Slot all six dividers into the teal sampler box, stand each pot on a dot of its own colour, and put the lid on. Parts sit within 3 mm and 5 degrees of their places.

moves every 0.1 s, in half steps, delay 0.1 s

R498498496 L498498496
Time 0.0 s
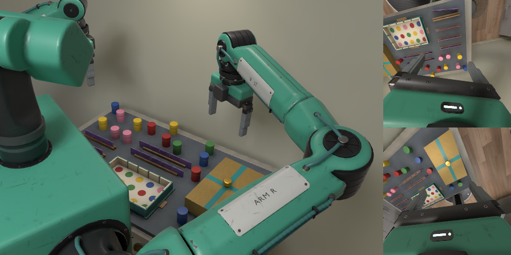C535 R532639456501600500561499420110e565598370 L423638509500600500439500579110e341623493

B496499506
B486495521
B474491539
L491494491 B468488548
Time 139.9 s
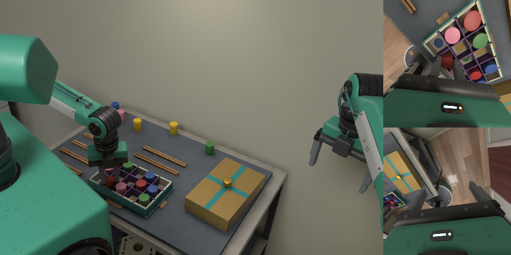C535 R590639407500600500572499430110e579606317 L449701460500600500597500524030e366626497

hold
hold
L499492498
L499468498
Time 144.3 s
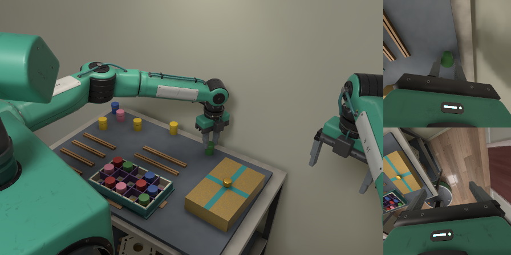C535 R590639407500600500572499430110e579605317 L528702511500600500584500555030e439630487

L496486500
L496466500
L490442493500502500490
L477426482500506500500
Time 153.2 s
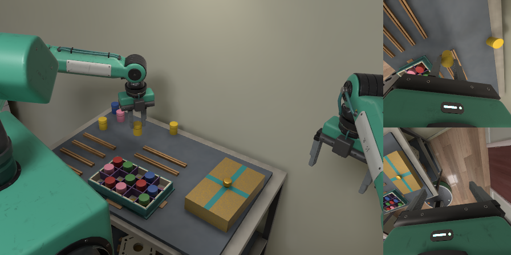C535 R590639407500600499572499430110e579606317 L465685507500600501594500534030e372618499

L514498386499510498500
L512498385499510498500
L510502397498510501500
L508506415498510501500
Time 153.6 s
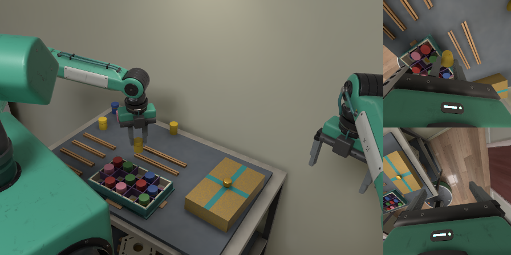C535 R590639407500600500572499430110e579606317 L468685487501600501596499528030e375618499

L506512440
L501512464500504500500
L499510483500502500500
hold
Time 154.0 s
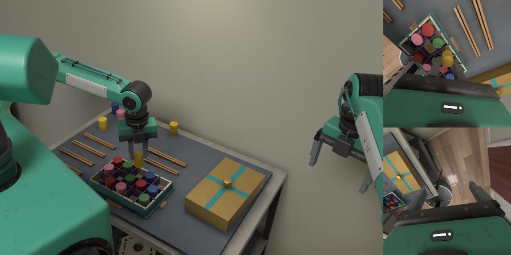C535 R590639407500600500572499430110e579606317 L469687473500600501597500523030e380619500

L499500498
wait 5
L498500501
hold
hold
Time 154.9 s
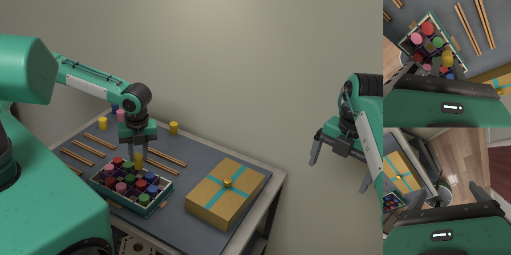C535 R590639407500600500572499430110e579606317 L469688473500600501597500523030e380620500

hold
L498522496e509506500
L499544494e514514502
L499558494e513522501
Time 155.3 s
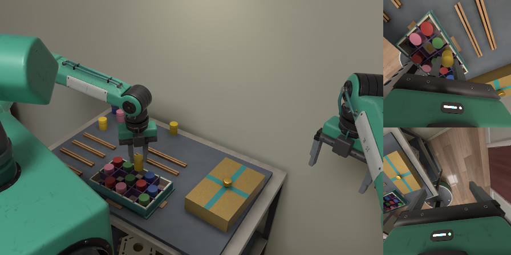C535 R590639407500600500572499430110e579606317 L469691473500600500597500523030e381620500

L498554496
L497538499
L497518499500500500516
hold
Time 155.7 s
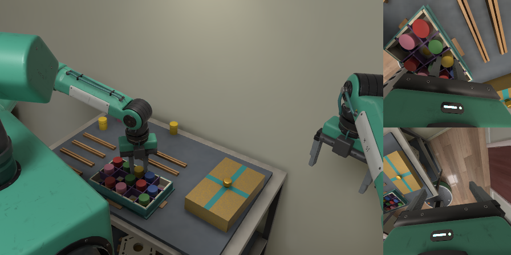C535 R590639407500600500572499430110e579605317 L470701473500600500597500523030e382624500

L499500498
hold
L500494500
L499470498
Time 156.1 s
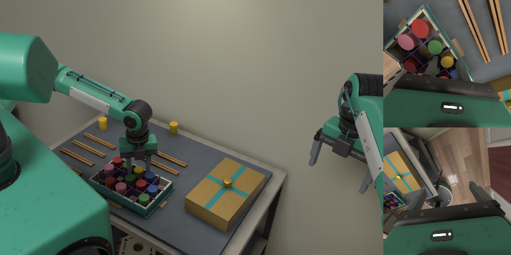C535 R590639407500600500572499430110e579605317 L470701472500600500597500523046e383625500

L500444504
L511446530502496499500
L522464563500490500500
L532482586500488500500e513492501
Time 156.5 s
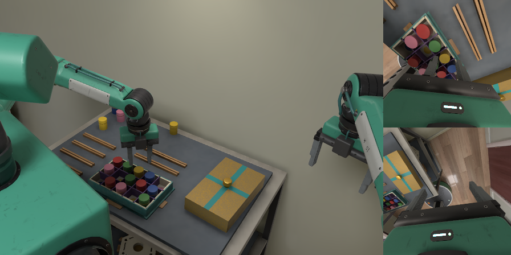C535 R590639407500600500572499430110e579605317 L471692477500600501597499525046e382622500

L536492598500486500500e522492501
L536496600500484500500
L536498600502484499500
L536498598502486499500
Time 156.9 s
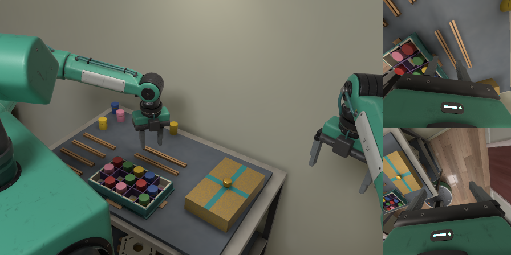C535 R590639407500600500572499430110e579606317 L479691497500600500594500535046e385620500

L536498598502486499500
L536498600502484499500e552504498
L536500600502484499500e560502497
L536500600502486499500e567504494
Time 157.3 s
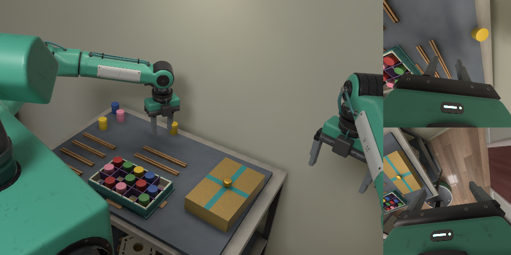C535 R590639407501600500572499430110e579605317 L486691518500600500589500545046e393622500

L535502596502486499500
L530508581502488499500
L523516560502490499500
L514520535
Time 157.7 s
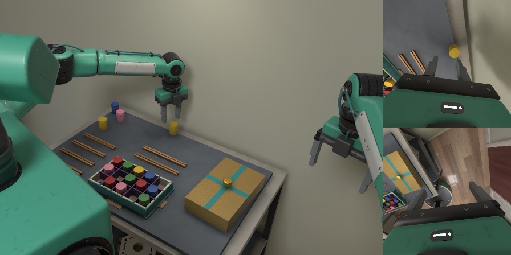C535 R590639407500600500572499430110e579605317 L493693538500600499584500554046e409624498

L506518517504496498500
L500510504
hold
hold
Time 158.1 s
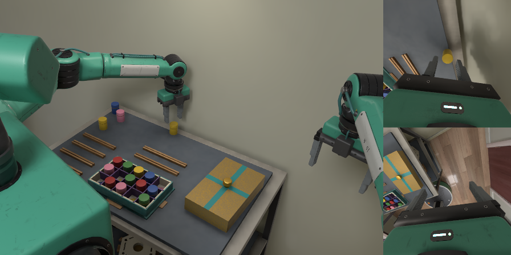C535 R590639407500600500572499430110e579605317 L494696540501600501583499555046e411626498

hold
L501518497
L504536498
L501536497
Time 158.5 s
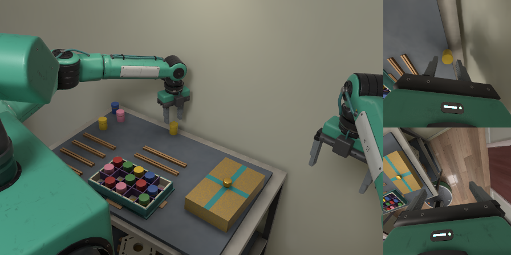C535 R590639407500600500572499430110e579605317 L495698540501600501583499555046e411626498

L501520497
L499506498
hold
hold
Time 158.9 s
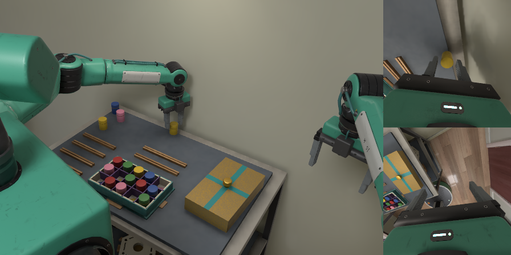C535 R590639407500600500572499430110e579605317 L495702540501600501583499555046e412629497

L497498499500500500478
hold
hold
hold
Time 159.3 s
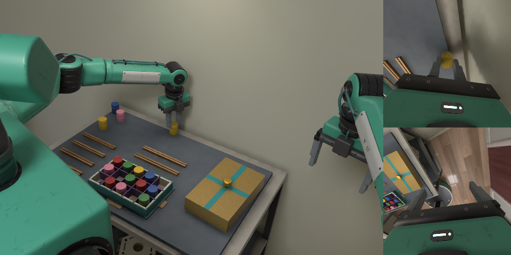C535 R590639407500600500572499430110e579605317 L495702540501600501583499555030e412629497

L498494496
L498476496
L496454495500502500490e505474502
L490432483500504500500
L480424465500508500500
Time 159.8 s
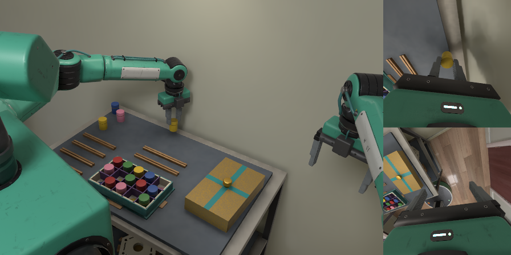C535 R590639407500600500572499430110e579605317 L495696540500600501584499555030e411627498

L464438440498510501500
L453458420498512501500
L445478408498512501500e428486506
L443492403498514501500e429488503
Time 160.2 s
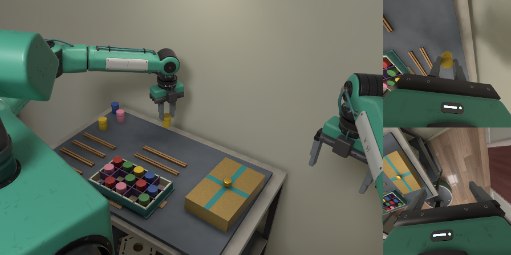C535 R590639407500600500572499430110e579605317 L487685527500600501588499548030e399620500

L442498401498514501500e435492501
L444498400498512501500
L442500401498512501500
L442502401498514501500
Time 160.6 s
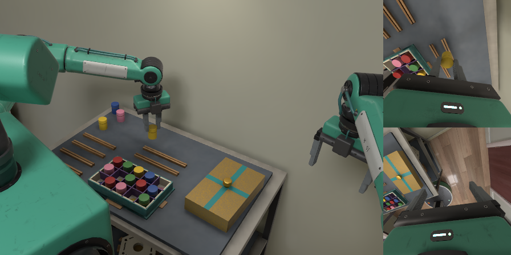C535 R590639407500600500572499430110e579606317 L476685507500600501592499540030e384618500

L443500403498514501500
L442500401498514501500e460496494
L442500401498512501500
L446500404498512501500
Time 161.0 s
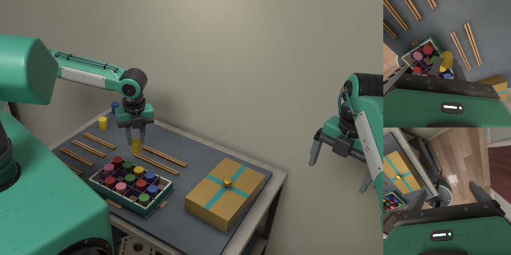C535 R590639407500600499572499430110e579606317 L463685484500600501595499530030e371618498

L454504418498512501500
L462510436498510501500
L475514459
L487514477
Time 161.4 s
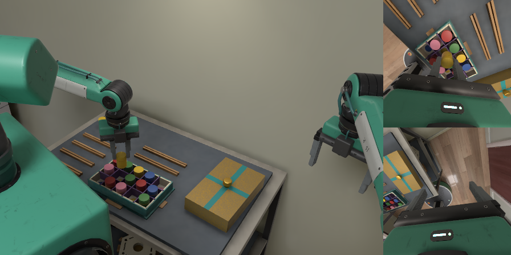C535 R590639407500600500572499430110e579606317 L455687471500600501597499523030e366619497

L495508489
hold
hold
hold
L497522499
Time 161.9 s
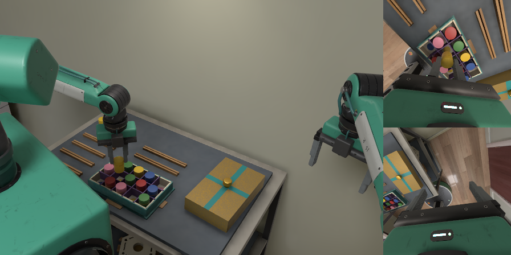C535 R590639407500600500572499430110e579606317 L455688470500600500597500523030e366620497

L497546499
L499558498e514518502
L499554498
L499538498
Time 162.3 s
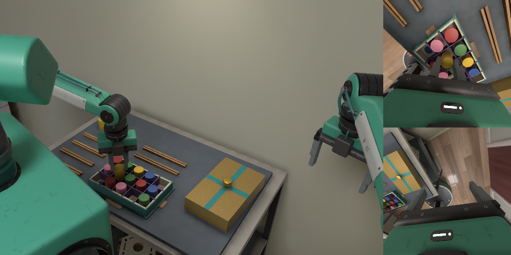C535 R590639407500600500572499430110e579605317 L455699470500600500597500523030e368623498

L497520499500500500516
hold
hold
L499500498
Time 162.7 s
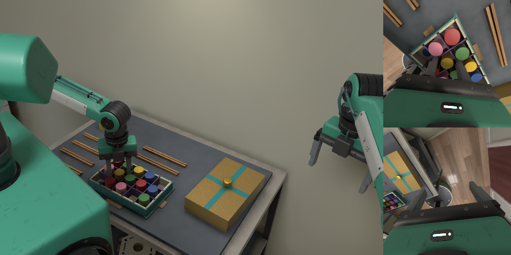C535 R590639407500600500572499430110e579605317 L455701470500600500597500523046e368625498

L499494498
L499468498
L497444503
L489446529
L478464558
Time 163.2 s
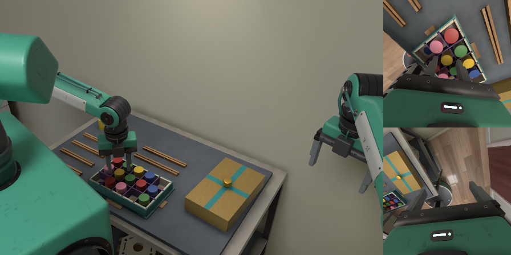C535 R590639407500600500572499430110e579605317 L454696470500600500597500523046e367623498

L468482580
L464492591e451490483
L464498595
L464498595
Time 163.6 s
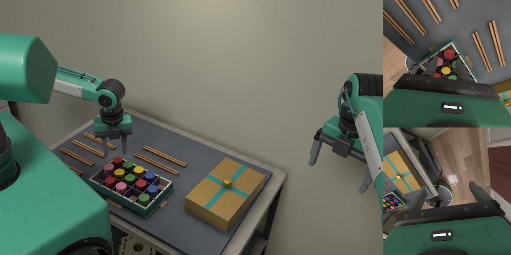C535 R590639407500600500572499430110e579606317 L449691485500600500597500523046e357621495

L464498595
L463498593502500499500
L463500593
L465498593
